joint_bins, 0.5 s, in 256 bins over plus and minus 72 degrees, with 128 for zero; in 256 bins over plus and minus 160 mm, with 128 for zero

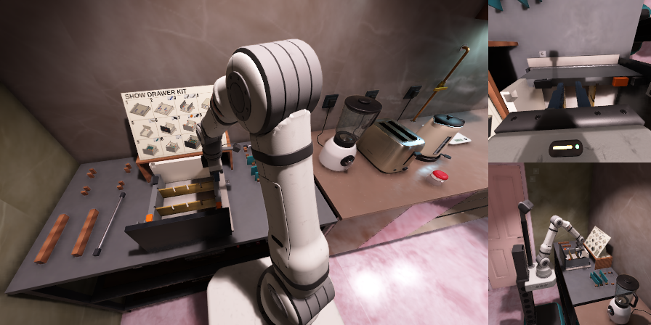R joints -19 19 118 0 42 106, 489 144 177, 2 1 -100, -100 -4 -2, 22. Torso joints 566. Base. Camera 2 133 739, 68 -15 -71, -21 -98 0

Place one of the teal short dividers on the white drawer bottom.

157 139 116 129 130 95 51 128 128 128 128
